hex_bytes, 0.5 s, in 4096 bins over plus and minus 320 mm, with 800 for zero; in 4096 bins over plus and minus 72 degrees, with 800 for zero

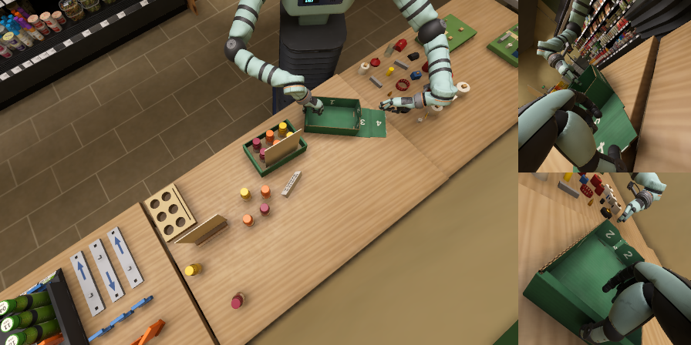R 180 902 582, -1 100 1, 98 2 -19, 36, tips 12 6 104, 13 72 105, 5 37 62. L 508 923 591, -26 97 3, 96 26 -12, 28, tips 13 -11 90, 13 -68 91, 5 -36 63. Base. Camera 956, -6 95 32, 100 6 0

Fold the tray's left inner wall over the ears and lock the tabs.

8258EF7778018018379038008008008008008008008008008007FE7FF800800800A57800800800800800800800800800800800800
